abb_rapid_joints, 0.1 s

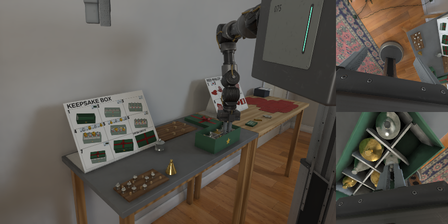R joints 33 89 -126 115 4 -26 -4, 59 -533 64, 0 0 -100, -100 -6 0, 11. L joints 130 6 -116 72 -84 43 150, 570 117 574, 1 0 -100, 0 -100 0, 110. Torso joints 878. Base. Camera 484 586 546, -9 -95 -31, -100 9 3
T_ROB_R: MoveAbsJ [33.0,88.7,-126.3,114.7,3.6,-25.8,-4.4], vmax, fine, tool0;
T_ROB_R: g_MoveTo 10.7;
T_ROB_L: MoveAbsJ [129.5,6.0,-116.0,72.4,-83.8,43.1,149.6], vmax, fine, tool0;
T_ROB_L: g_MoveTo 110.0;
Set_torso [878.2];
Set_base [0.0,0.0,0.0];

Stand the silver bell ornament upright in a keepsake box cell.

T_ROB_R: MoveAbsJ [32.9,88.6,-126.4,114.5,3.9,-25.7,-4.5], vmax, fine, tool0;
T_ROB_R: g_MoveTo 25.7;
T_ROB_L: MoveAbsJ [129.5,5.9,-116.0,72.3,-83.8,43.2,149.6], vmax, fine, tool0;
Set_base [-0.1,0.0,0.0];
